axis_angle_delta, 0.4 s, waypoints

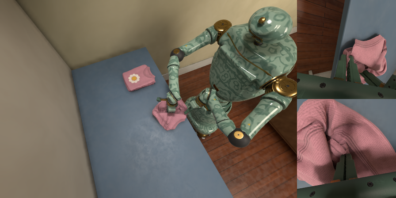R 543 2 27, 7 -1 -100, -34 -94 -1, 2. L 434 74 38, 56 1 -83, 83 0 56, 5. Base. Camera 810 319 971, -16 -43 -89, -92 38 -2

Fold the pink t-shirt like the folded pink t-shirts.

right position: -0.4 -0.5 2.2; rotation: 0.03 0.06 -1.00 8.6; gripper: 0.0
left position: 0.1 0.0 0.0; rotation: 0.96 0.15 -0.22 0.4; gripper: 0.0
base: 0.0 0.0 0.0
